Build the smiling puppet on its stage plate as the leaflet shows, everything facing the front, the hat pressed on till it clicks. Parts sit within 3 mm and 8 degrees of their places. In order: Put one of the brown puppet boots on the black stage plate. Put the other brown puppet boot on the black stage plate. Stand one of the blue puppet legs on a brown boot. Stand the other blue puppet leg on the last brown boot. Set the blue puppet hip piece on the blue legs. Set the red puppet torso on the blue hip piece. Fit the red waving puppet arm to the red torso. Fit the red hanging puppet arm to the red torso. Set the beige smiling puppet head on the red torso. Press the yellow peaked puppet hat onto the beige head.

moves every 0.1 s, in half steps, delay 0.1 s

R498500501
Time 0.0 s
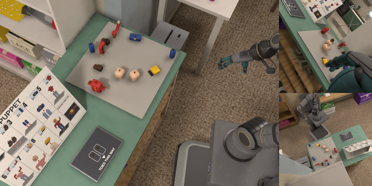C563 R602737400500600500402500520081t513490603i518589604m503590605e633692319

R498494501
R498480501e500482500
R498462501e500464500
R498444501e500448500
R498436501e500442500
R498434501e500442500
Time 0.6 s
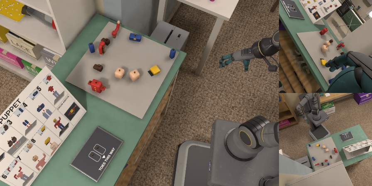C563 R602731400500600500402500520081t513490603i518589604m503590605e633686319

R497438502e500442500
R497446502e500442500
R498460501e500448500
R498478501
hold
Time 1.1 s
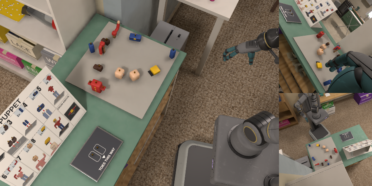C563 R602720400500600500402500520081t513490603i518589604m503590605e633675319

hold
hold
hold
B506501495
B519504485
B533507473
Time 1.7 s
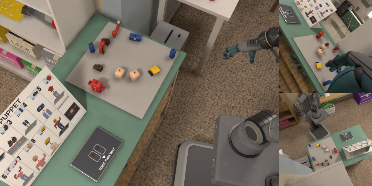C563 R602720400499600500402499521081t513490603i518589604m503590605e629675320

B545508463
B554509455
B559510451
B561511450
B558510452
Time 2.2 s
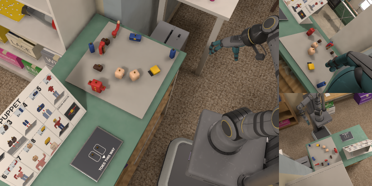C563 R584720406500600500407500536081t513490603i518589604m503590605e598675322

B552509457
B542507466
B529505476
B515503487
hold
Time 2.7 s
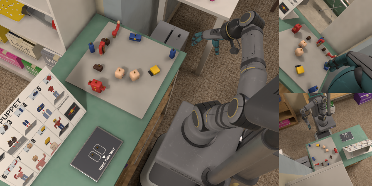C563 R570720413500600500412500547081t513490603i518589604m503590605e578675327

hold
hold
hold
R475512506t500501500i500499500m500499500
R453524511t500506501i500494501m500493500
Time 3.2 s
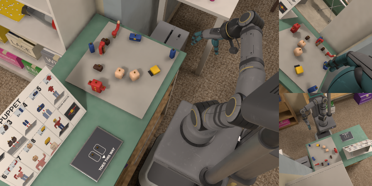C563 R570720413500600500412500548081t513490603i518589604m503589605e578675327

R417542519t500511501i500488501m500488500
R392556523t500515501i500486501m500488500
R368568527t500513500i500488500m500488500
R354574528t500511500i500490500m500488500
R348578529t500510500m500495500
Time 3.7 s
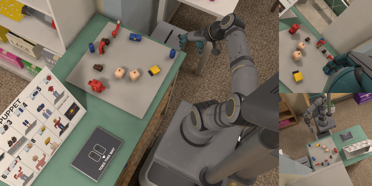C563 R553729417500600500412500548056t513505605i518573606m503575605e578674330

R347580531t500503500i500499500
R344582530t500504500i500498500m500499500
R344582530501498502500t501517497i500489499m500493499
R344582530t500499500i500498500m500498500
R344582530t500497500i500501500m500499500
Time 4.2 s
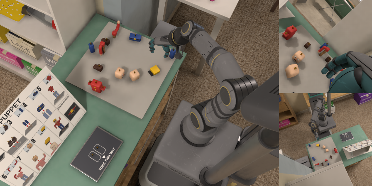C563 R520746423501600499412501547032t513520604i518563605m503566605e572671346

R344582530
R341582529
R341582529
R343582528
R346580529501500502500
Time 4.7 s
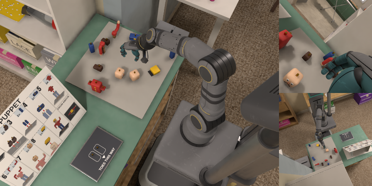C563 R493761428501600499412501547044t513512604i518567605m503568605e556674367

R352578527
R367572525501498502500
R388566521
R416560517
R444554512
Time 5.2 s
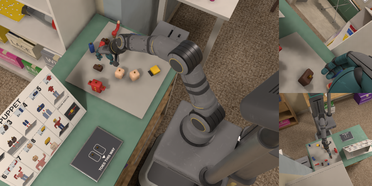C563 R466775432501600499411501546044t513512604i518568605m503568605e538687379

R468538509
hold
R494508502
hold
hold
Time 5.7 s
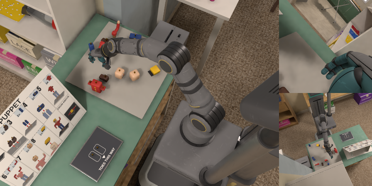C563 R461781433500600500411500546044t513512604i518568605m503568605e534691381

hold
R501480502
R502456503500502500500
R502422511500504500500
R504404526500508500500
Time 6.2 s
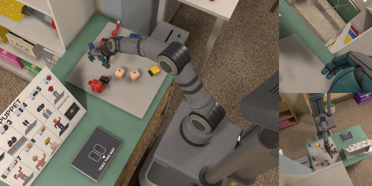C563 R461776433500600500411500547044t513512604i518568605m503568605e535689379

R514420564500510500500
R523454604500512500500
R529488636500514500500
R530510649500514500500
R532520648500512500500
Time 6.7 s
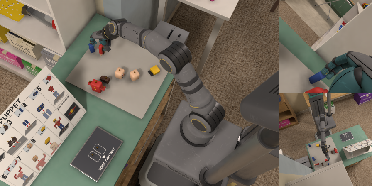C563 R465767455500600499416500554044t513512604i518568605m503568605e535693384

R530530637500512500500
R523546604
R517564568503508501500
R508568535
R504560514
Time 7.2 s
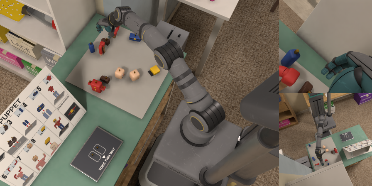C563 R468776472500600499419501558044t513512604i518568605m503568605e533709396

R500540504
hold
hold
hold
hold
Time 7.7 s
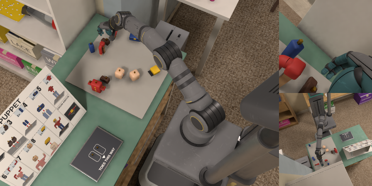C563 R468781472500600500419500559044t513512604i518568605m503568605e533711397

hold
R501514502498500501500
R502530503
R502542503
R501542502
R500536500
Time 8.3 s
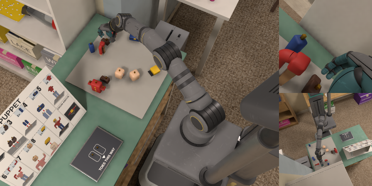C563 R468787473500600500419500559044t513512604i518568605m503568605e533714398

R500530500
R500518500
hold
hold
hold
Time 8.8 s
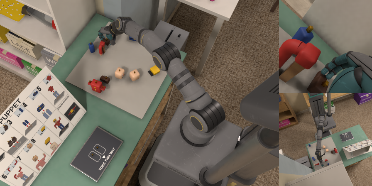C563 R468790473500600500419500559044t513512604i518568605m503568605e532716399

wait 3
Rm500499500
hold
Rt500502500i500498500m500498500
Rt500507500i500493500m500493500
Rt500512500i500488500m500488500
Rt500511500i500488500m500488500
Rt500508499i500494499m500498499
Rt502521494i499488496m500496498
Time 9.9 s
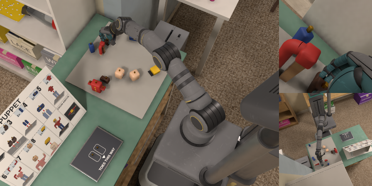C563 R468790473500600500419500559022t513521605i518556606m503556605e532716399

Rt504533484i499481491m500492495
R500500500t505535481i499477489m500489495
R500498500t505536481i499473488m501485495
R500476500t505534482i499473488
R500448500500498500500t505534481
